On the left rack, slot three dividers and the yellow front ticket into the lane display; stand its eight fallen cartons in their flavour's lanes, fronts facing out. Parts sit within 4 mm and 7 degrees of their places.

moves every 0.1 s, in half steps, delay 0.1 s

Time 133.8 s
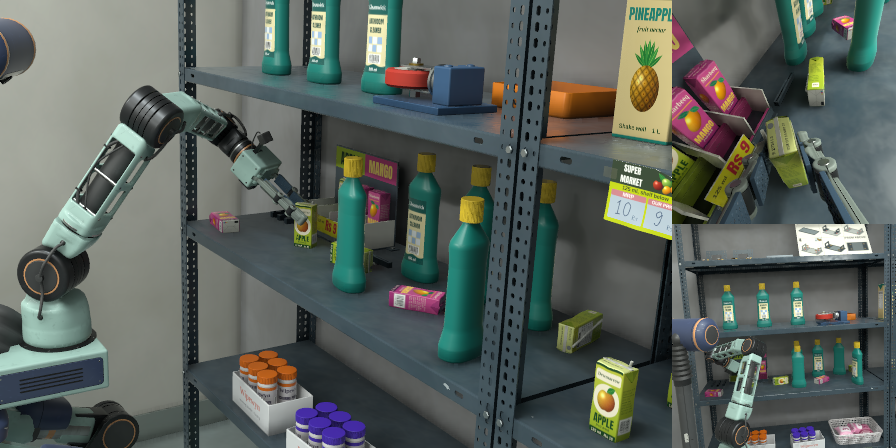C515 R487611710572559463454500411033e418553651

hold
hold
R500500500500500500500
hold
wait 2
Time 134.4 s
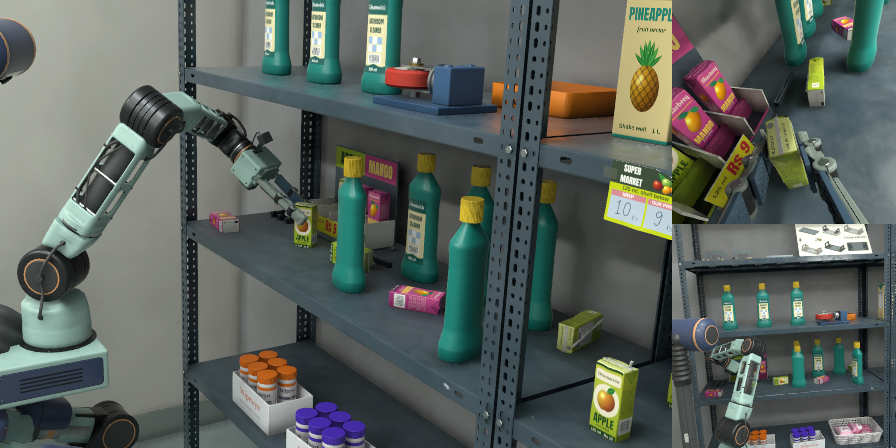C515 R487611710572559463454500411033e418553651

R500500500500500500540
R500500500500500500540
R500500500500500500540
R500500500500500500535
hold
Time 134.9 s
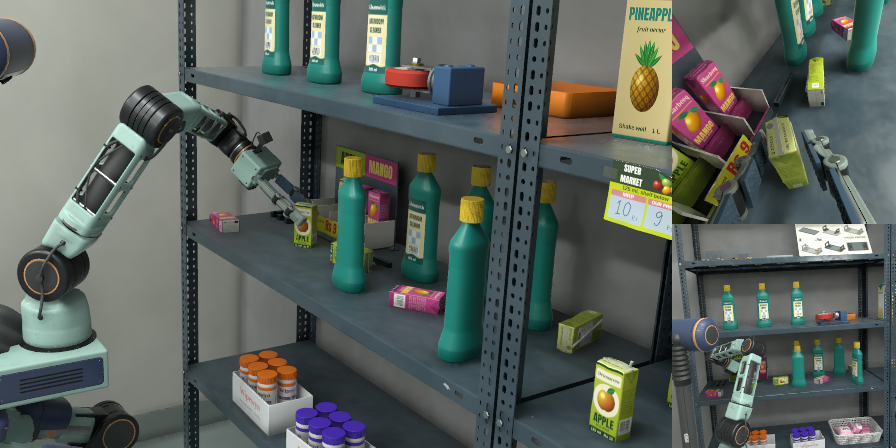C515 R487611710572559463454500411061e418553651

hold
hold
hold
R500502500500498500500
R500504500502492500500
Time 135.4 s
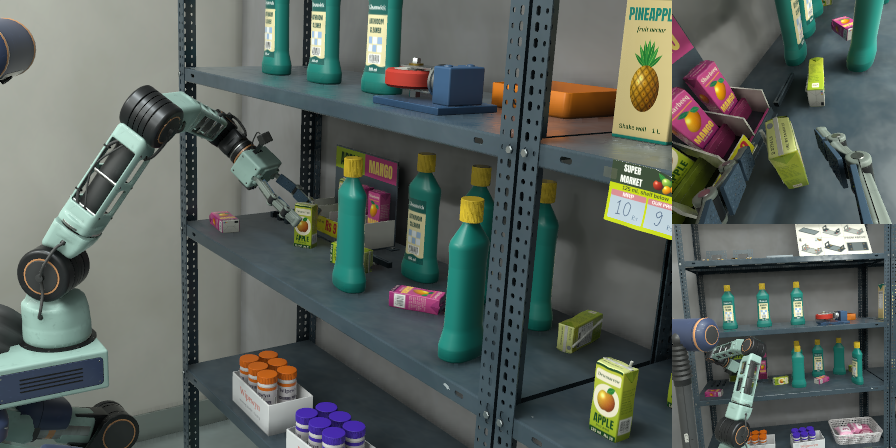C515 R487611710572559463454500411076e418553651

R500504498502484500500
R502500496502476500500
R500498498502470498500e473488445
R500496496504466496500
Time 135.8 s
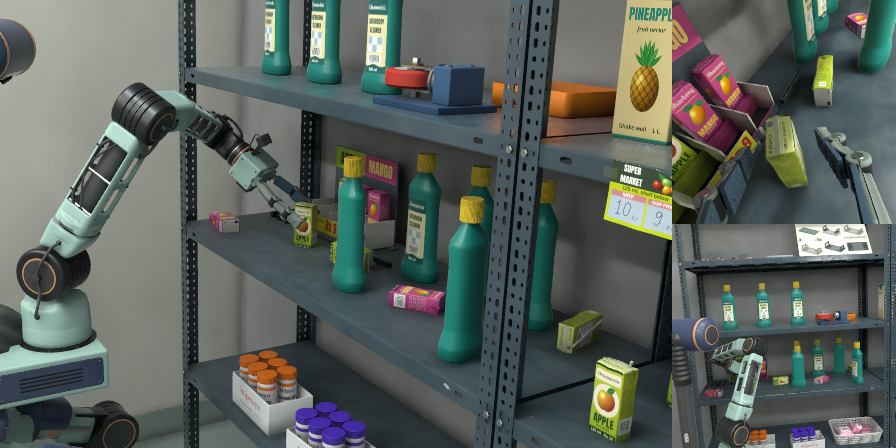C515 R487612709576560474467501406076e413550642

R502496496504464496500
R502494496502464496500e490512417
R500496496502464496500
R500496496504464496500
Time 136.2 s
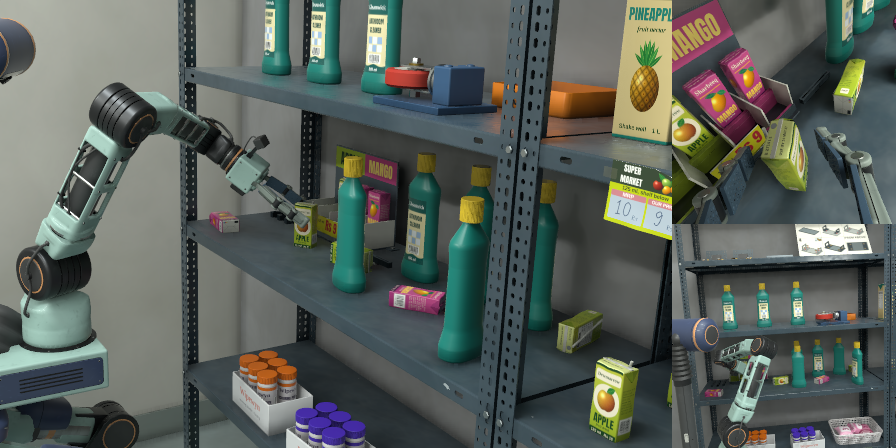C515 R487611709582558497494504400076e410552624

R502494496504464494500
R502496494502464494500
R500496494502462494500
R500496496502462494500
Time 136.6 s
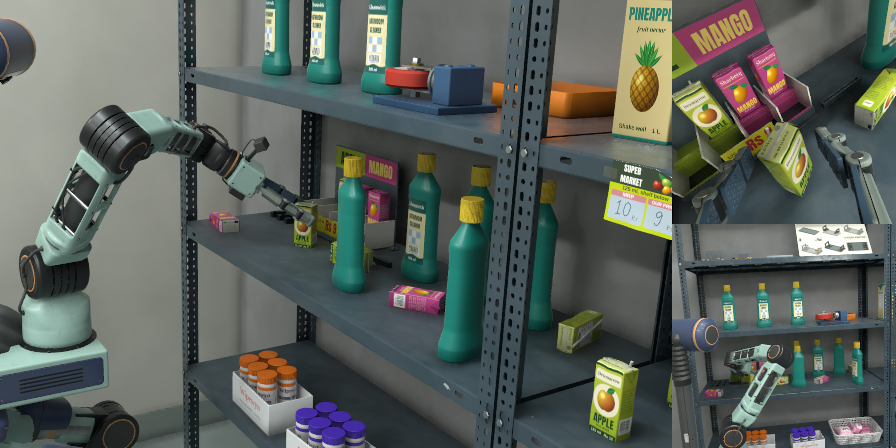C515 R487611708581554524525506403076e411562605

R500496496502464494500
R500496496502464494500
R500496494502464494500
R500498494502464494500
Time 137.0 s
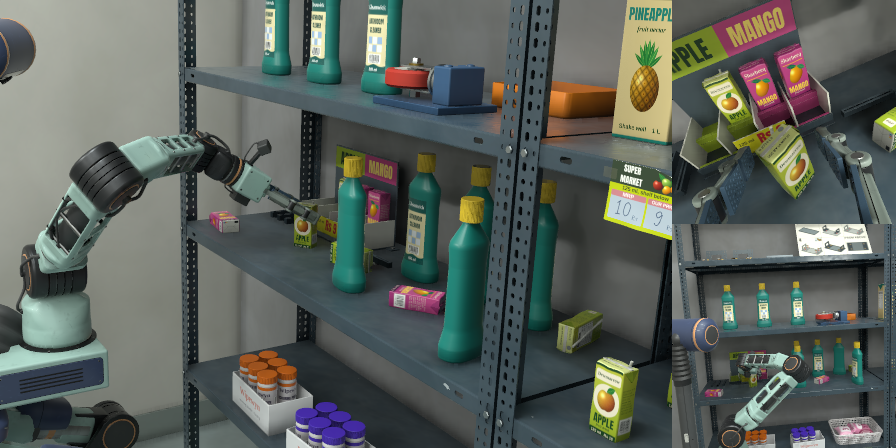C515 R487610707574551544548506412076e411576589

R500498494502464492500
R500498494502464492500e508580450
R500498494502464492500
R500498494502462492500
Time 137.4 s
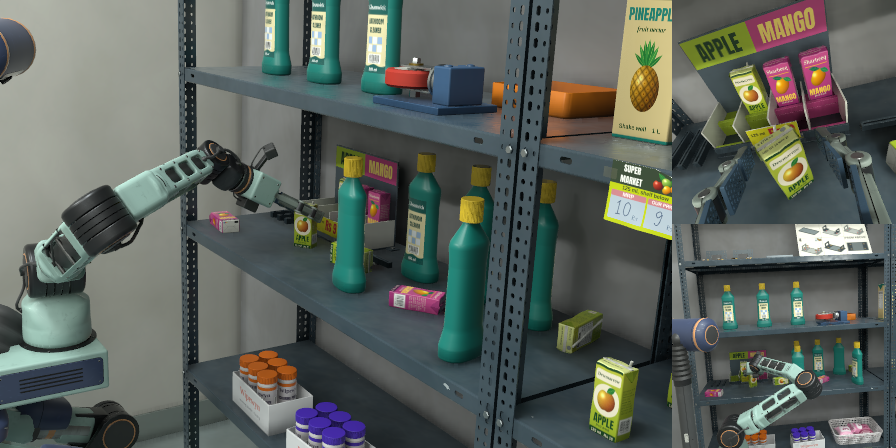C515 R487609706560545566573504431076e412593579

R500498494500464492500
R500498496500470492500
R500500498502476494500
R500500498500482496500
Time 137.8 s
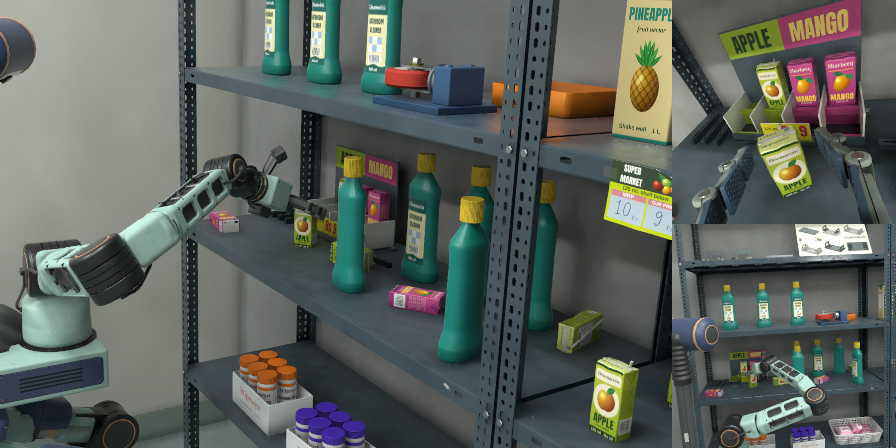C515 R487608705545541579587501450076e417609575

R500500498500488498500
hold
hold
hold
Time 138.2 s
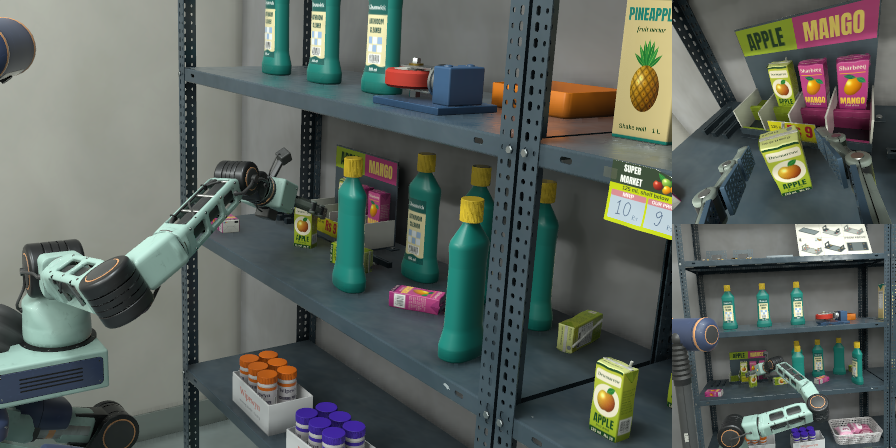C515 R487608704541541581589500455076e418613575

R498500504e504504502
R496498506e504502502
hold
hold
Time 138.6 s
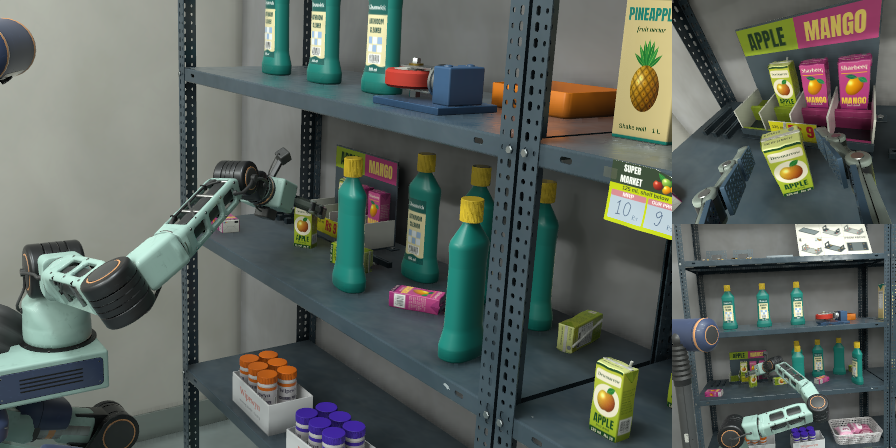C515 R486608705541541581589500455076e419613576

hold
R500500500498500500467
hold
hold
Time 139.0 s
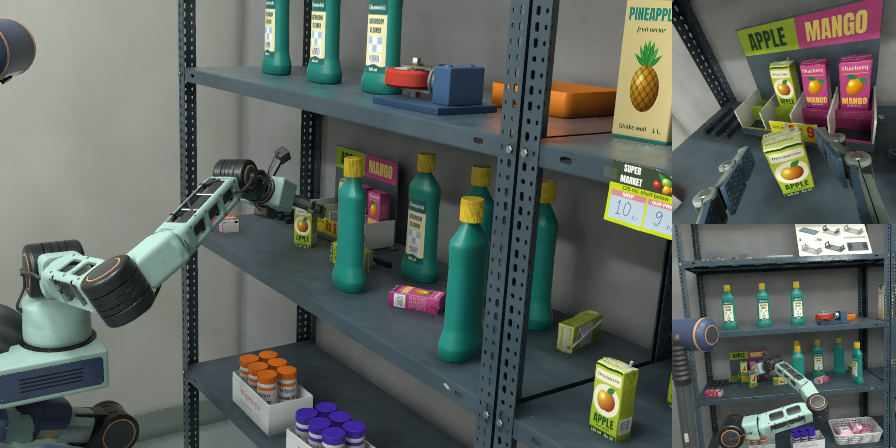C515 R486608705541541581589500455062e419612576

hold
hold
hold
hold
hold
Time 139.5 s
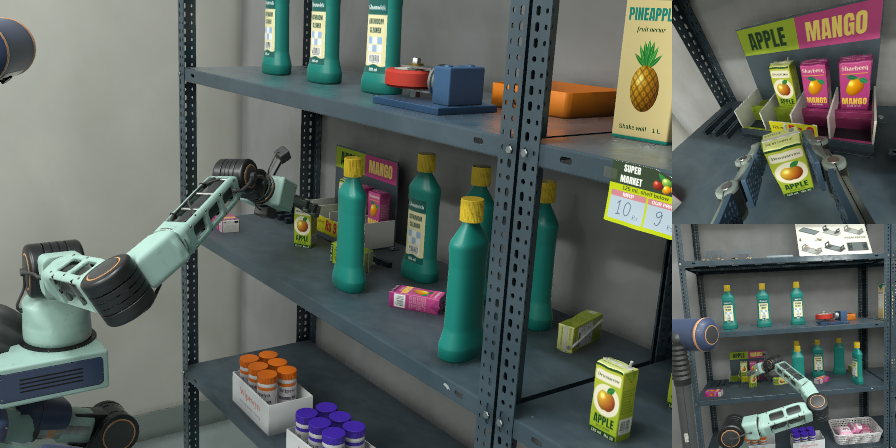C515 R486608705542541581589500455046e419612576

R500488504
R500474510502502500500
R499460528502508498500
R500452546502514498500
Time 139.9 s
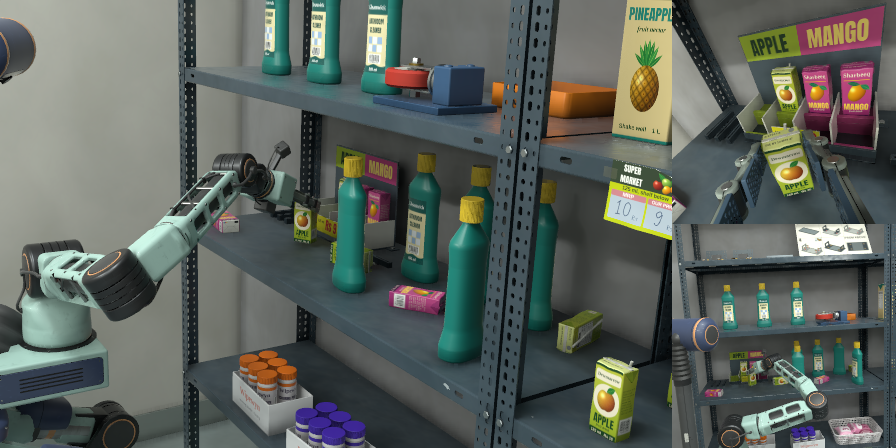C515 R486603708544541580588500452046e419607578

R501446568504520498500e502392546
R504444582506524498500e501378566
R503446596506526500500e500370586
R507452598504528500500e499376604
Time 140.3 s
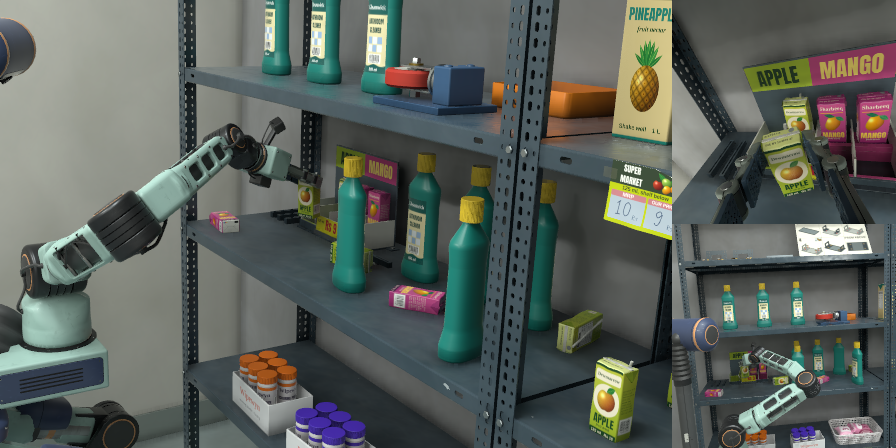C515 R487592725557539573579501438046e420582592

R515470599502530498500e504392618
R523488597502532500500
R530506582500530502500
R533520560496526502500
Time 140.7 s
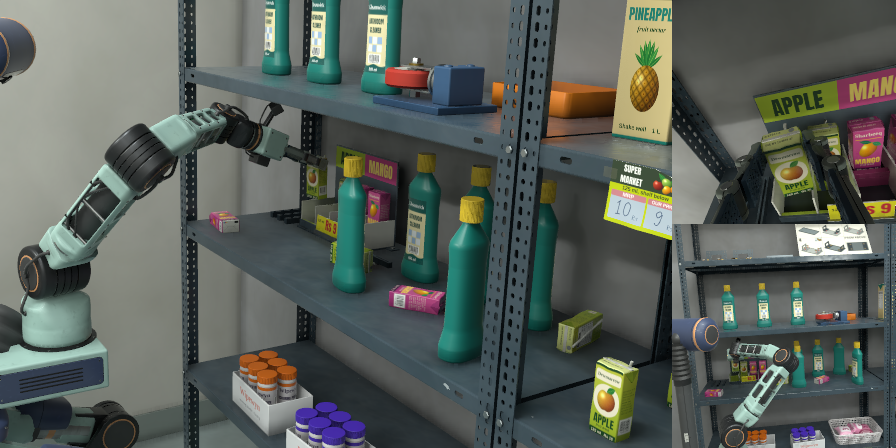C515 R491589745571539558563501422046e422562618

R532522534496520502500
R525518519496512500500
R516510505498506500500
R504506500
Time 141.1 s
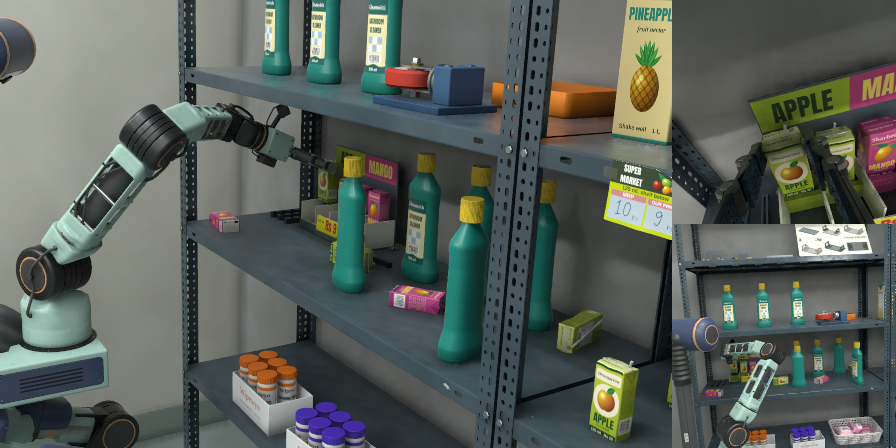C515 R496593751577541550554499416046e423559630

R500500498
hold
R502500500
R506500508496502498500
R511500515494502494500
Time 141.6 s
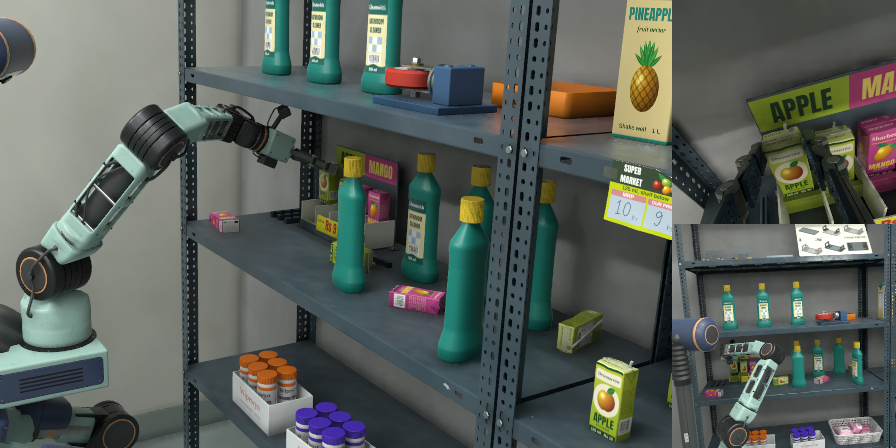C515 R497593751577541549554499416046e423559631

R511502517492502494500
R510504510494502496500
R504512508
R502524502
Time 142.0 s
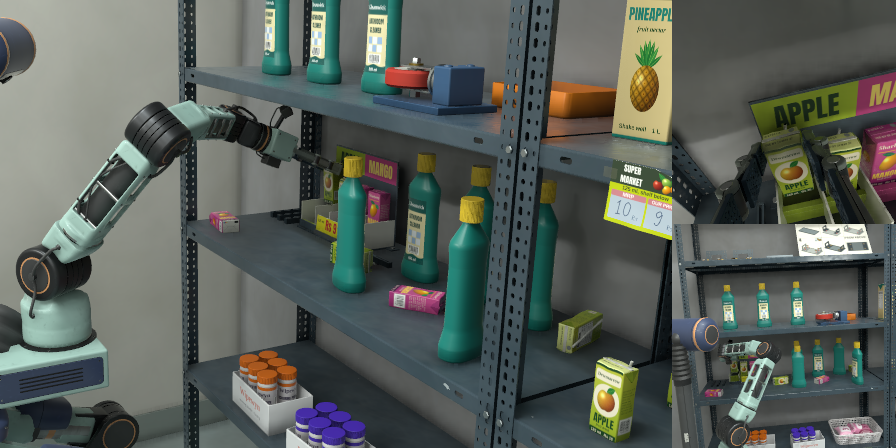C515 R499593754579540546553493415046e424558636

R500526500
R498520500
R498516500
R500514500
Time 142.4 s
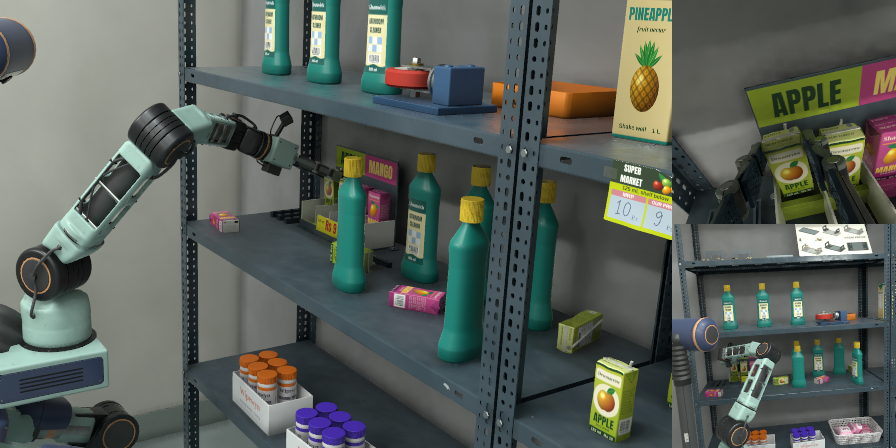C515 R499598754579540546553493415046e425559636

R500508500
R500502500500500500504
hold
hold
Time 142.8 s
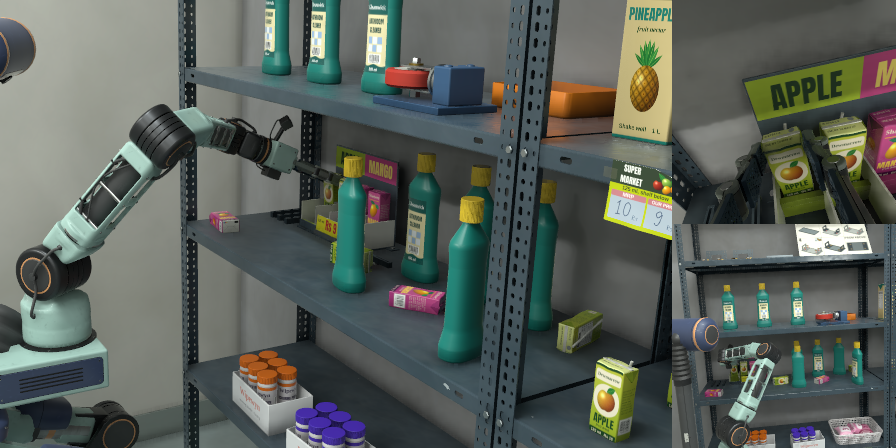C515 R499600754579540546553493415050e426560636

hold
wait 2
R498484500
R496468498e492496494
R490464496500498500500
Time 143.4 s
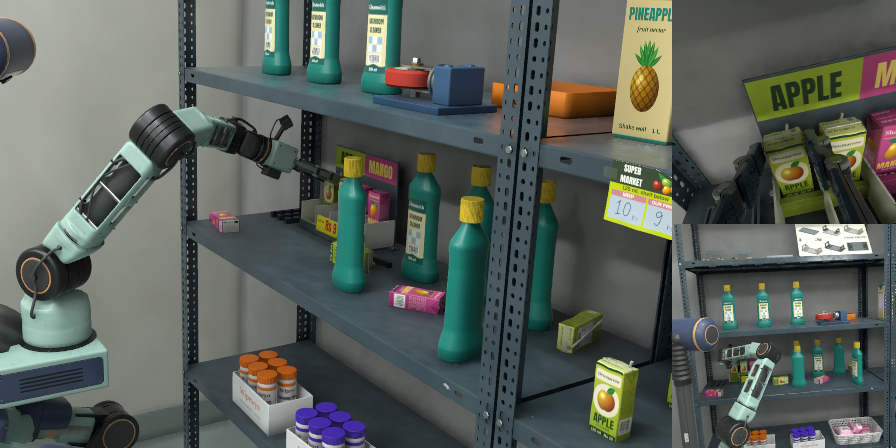C515 R499598754579540546553493415050e425559635

R484474493498496500500
R470482491496488500500
R457494488494480502500
R451504488492474504500
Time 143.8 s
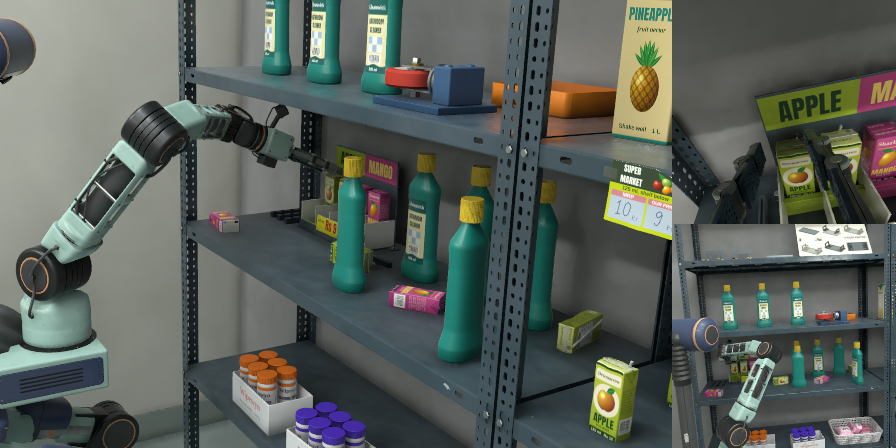C515 R494593752576541550558492419050e421558629

R446510493490468504500
R446514495490464504500e515534443
R446516495490464504503e525544445
R448518496492464504503
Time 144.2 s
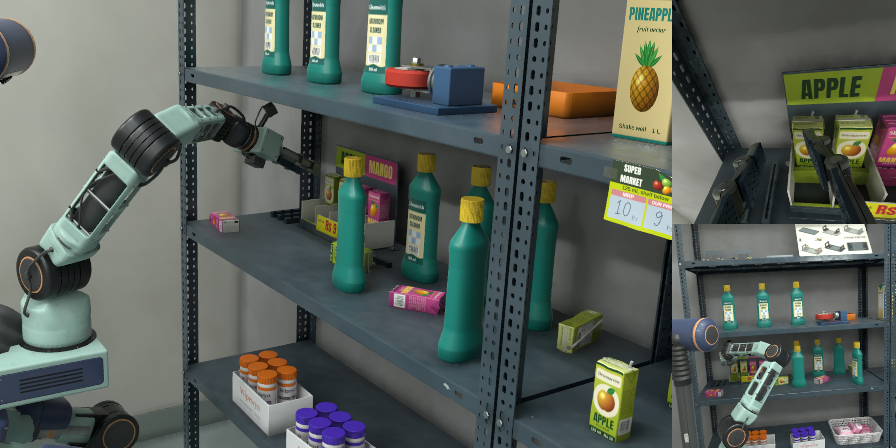C515 R482595750561547564576488436050e423564617

R448518498492464504504
R450522496490464506500
R450522498490462506503
R450520498492464506500
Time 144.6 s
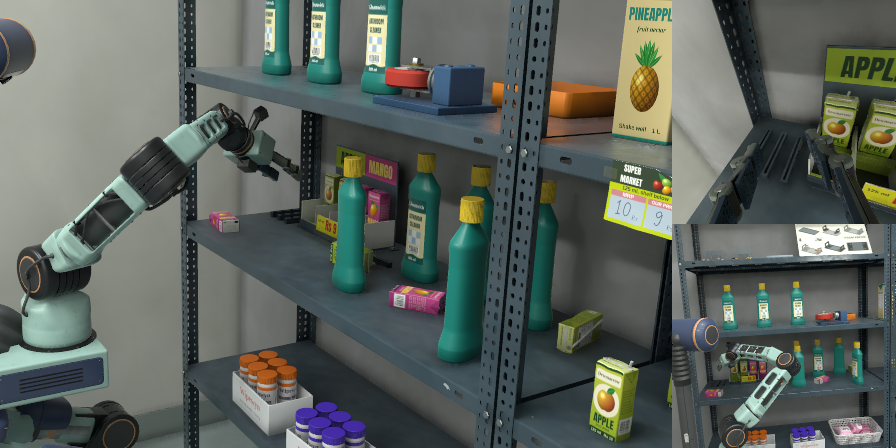C515 R469600749538554575592487463058e430576610

R450522498492464506500e547568490
R450520498492464506500
R452522498492464506505
R448520498492462504500
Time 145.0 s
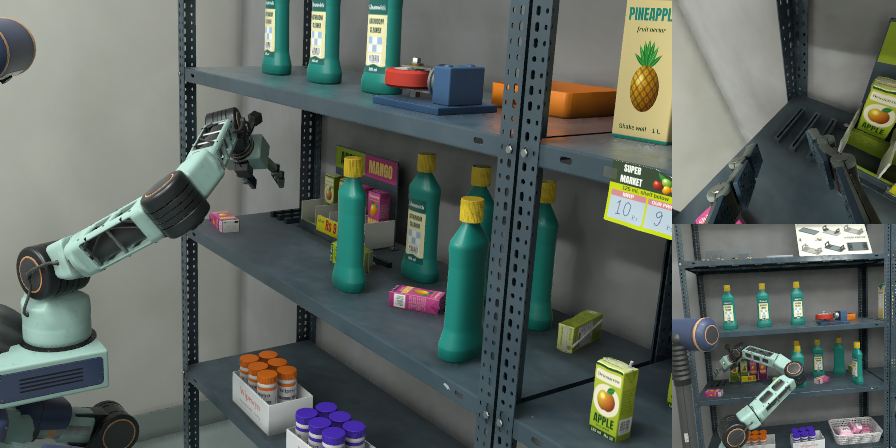C515 R460603748518559579598489486060e439589609

R450518498492462506503
R450516498492464506500
R450518498492464506500e531540529
R450518498492464506500e530540533
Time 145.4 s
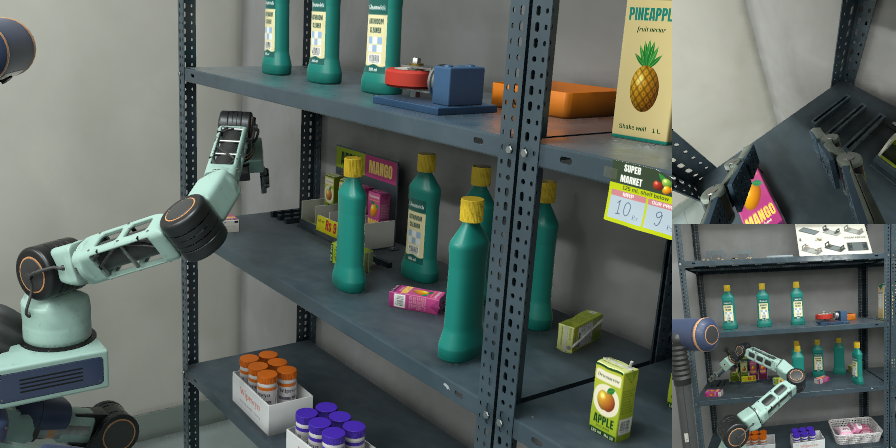C515 R449607748494564577599492514066e446598613

R452518498492466506500e528534537
R458514496494470506500
R464512496494474504500
R474508499496480504500
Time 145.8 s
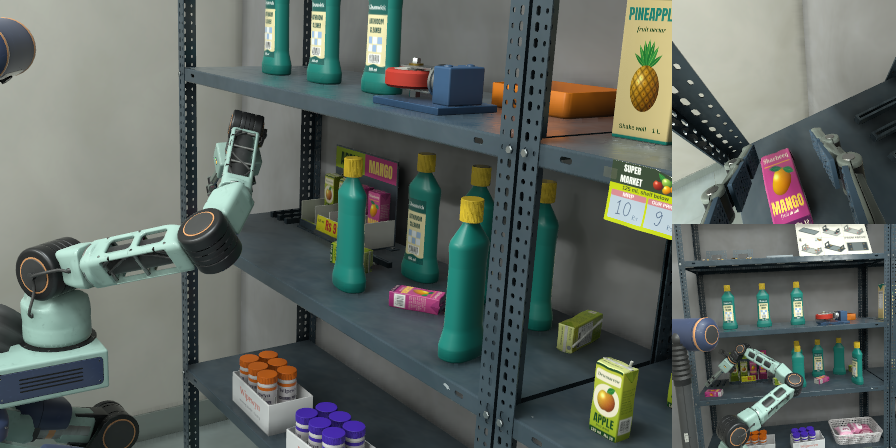C515 R439610747473567569592498538066e451604620

R482504499496488502500
R492504500498494502500
hold
hold
